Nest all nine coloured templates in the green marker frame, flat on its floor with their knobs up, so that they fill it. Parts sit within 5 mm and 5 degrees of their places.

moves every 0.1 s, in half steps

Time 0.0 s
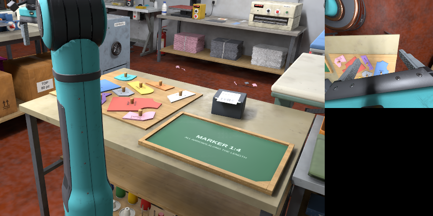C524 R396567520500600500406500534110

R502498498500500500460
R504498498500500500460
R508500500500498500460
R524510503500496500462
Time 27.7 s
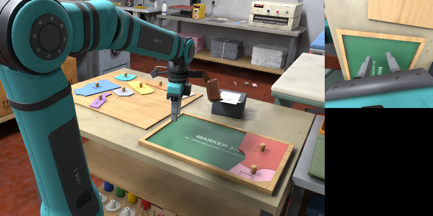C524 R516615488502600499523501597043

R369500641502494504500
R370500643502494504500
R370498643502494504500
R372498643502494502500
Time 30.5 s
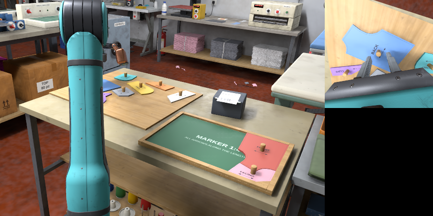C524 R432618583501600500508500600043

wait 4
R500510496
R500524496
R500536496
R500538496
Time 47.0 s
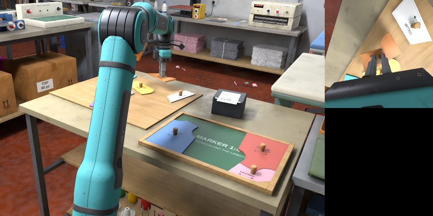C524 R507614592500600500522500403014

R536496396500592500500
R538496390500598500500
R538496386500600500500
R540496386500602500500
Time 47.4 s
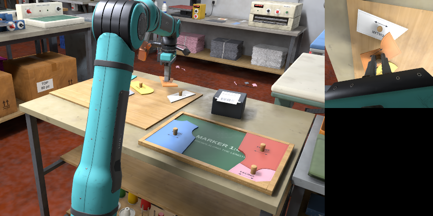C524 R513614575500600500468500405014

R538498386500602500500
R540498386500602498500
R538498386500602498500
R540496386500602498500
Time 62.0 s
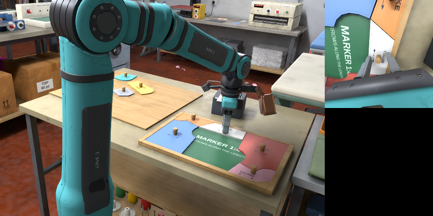C524 R564626488500600500517500599042

R498496498500500500500
hold
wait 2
R498492498
R498484498
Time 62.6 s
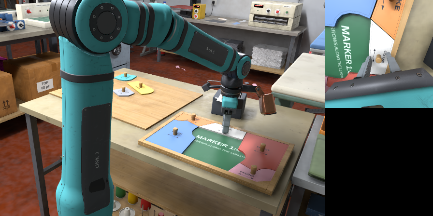C524 R564626488500600500517500599042

R496470500
R492456502
R478446509500498500500
R457446518500496500500
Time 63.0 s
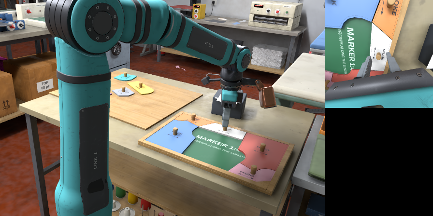C524 R562619489500600500517500599042

R422460534500494500500
R391474550500492500500
R361486566500490500500
R342494575500486500500
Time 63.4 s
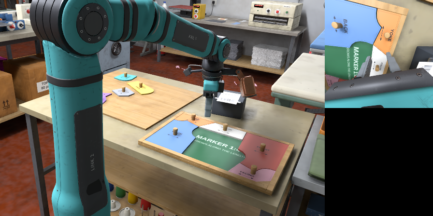C524 R545615497501600500512500599042

R330498579500486502500
R324498580502486502500
R322498582502486502500
R322500582502486502500
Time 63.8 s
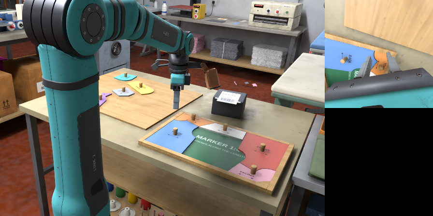C524 R516615511501600500504500600042

R322500582500484502500
R324500582500486502500
R324498582500486502500
R324498582502486502500
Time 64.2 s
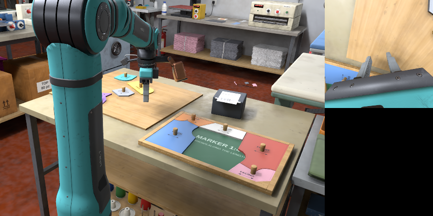C524 R488615525501600499496501600042

R322500582502486502500
R324502582502486504500
R330506579500486504500
R344510573500486504500
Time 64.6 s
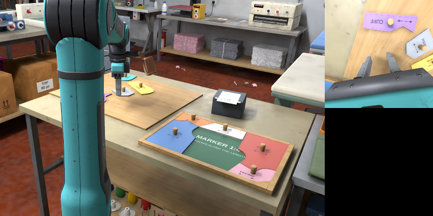C524 R460615538501600500488501599042

R367514561500488502500
R396514548502492502500
R434512530502494502500
R463506516
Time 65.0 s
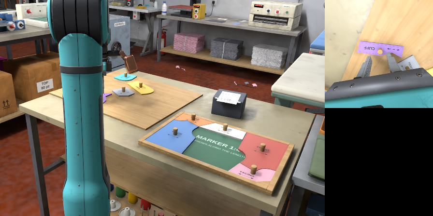C524 R443618546501600500483500599042

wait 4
R500498498
hold
R502498498
hold
hold
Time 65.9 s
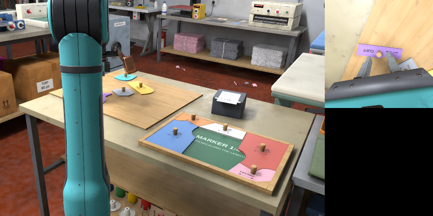C524 R442618546500600500483500599042

hold
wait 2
R502512498
R502526498
R502536498
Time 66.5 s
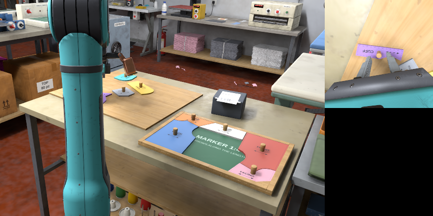C524 R442621546500600500483500599042

R502536498
R502528498
R502520498
R502512498
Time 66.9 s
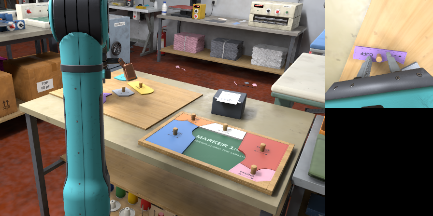C524 R442626546500600500483500599042

hold
hold
R500496498500500500460
R500496498500500500460
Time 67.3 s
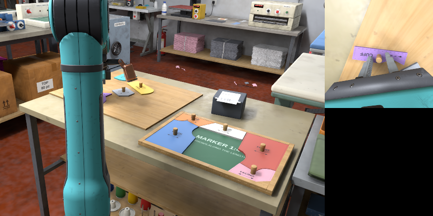C524 R442626546500600500483500599026

R500498498500500500464
hold
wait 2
R502492498
R502482498
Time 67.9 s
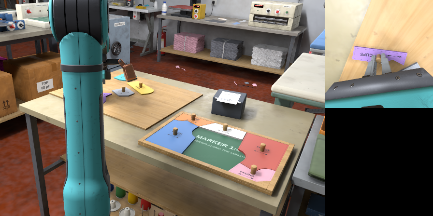C524 R442626546500600500483500599014

R502462498
R502446496
R506436492500498500500
R513436483500496500500
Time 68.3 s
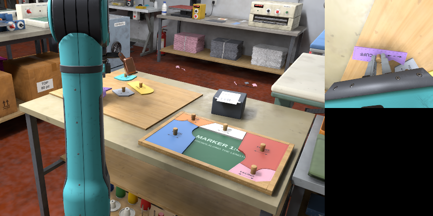C524 R443618546500600500482500598014

R532450466500490500500
R553468445500482500500
R580484418500474500500
R599492396500468500500
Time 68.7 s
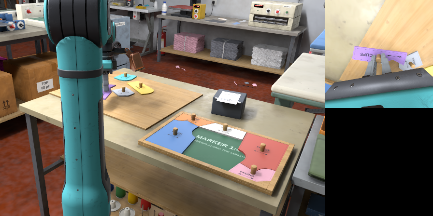C524 R452613537500600500472500596014

R612496382500462500500
R619496375500460500500
R623498371500458498500
R625498371500458498500
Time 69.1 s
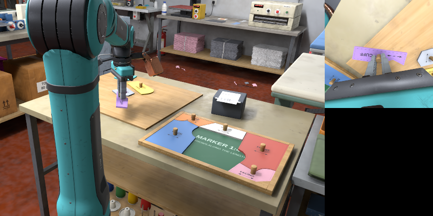C524 R471613517499600500451499587014

R623498369500458498500
R623498369500458498500
R623498369500458498500
R625498371500458496500
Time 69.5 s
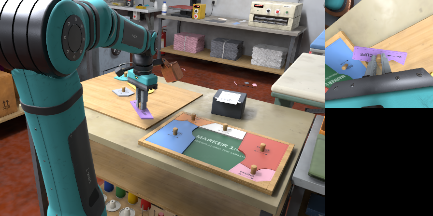C524 R491613496499600501432499573014

R625498371500458496500
R623498371498460496500
R619498373498460498500
R616498378498460498500
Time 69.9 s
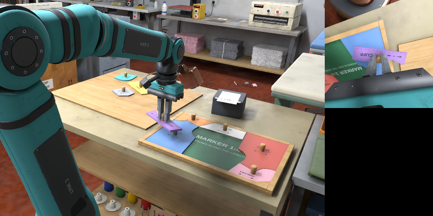C524 R511613475499600501417499555014

R614498382498462498500
R614498382498462498500
R614498384498462496500
R612496384500462496500
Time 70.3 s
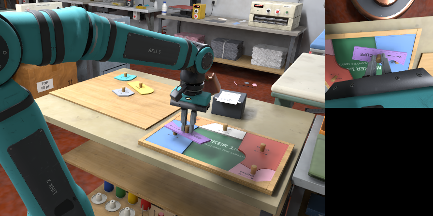C524 R529613456499600501407499536014

R599498396500466496500
R581502413498474498500
R557514439498482498500
R536526462498488498500
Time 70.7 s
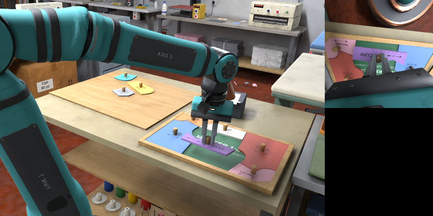C524 R542615443500600501402499522014

R519538481
R508542492
R502538498
R500526498
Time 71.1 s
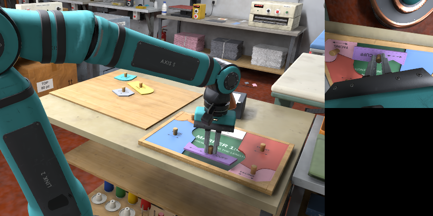C524 R544621441500600500402500520014

R500514498500500500500
hold
hold
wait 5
R498500500
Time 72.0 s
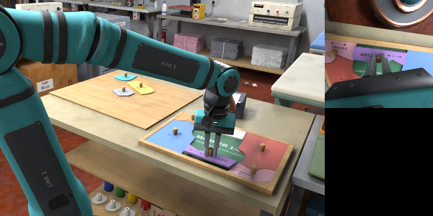C524 R544623441500600500402500520014

R496502502
R496506502
R498508500
R498510496
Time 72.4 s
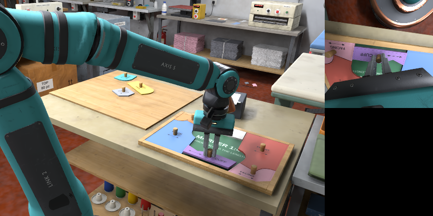C524 R543624442500600500402500520014

R498508494
R494506492
R493502490
R494502492
